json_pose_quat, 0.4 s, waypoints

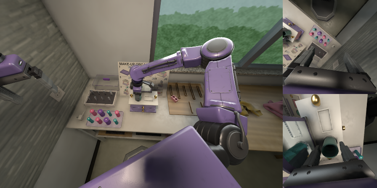R 477 -180 173, 1 -1 -100, -87 49 -1, 62. L 438 208 469, 0 0 -100, 0 100 0, 94. Base. Head -26 54. Camera 116 -32 727, 52 -25 -81, -43 -90 0
{"right": {"position": [0.477, -0.180, 0.173], "rotation": [0.003, -0.506, 0.863, -0.005], "gripper": 0.062}, "left": {"position": [0.438, 0.208, 0.469], "rotation": [0.000, 0.000, -1.000, 0.000], "gripper": 0.094}, "base": [0.000, 0.000, 0.000], "head": [-0.450, 0.951]}

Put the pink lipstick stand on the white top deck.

{"right": {"position": [0.477, -0.179, 0.182]}}
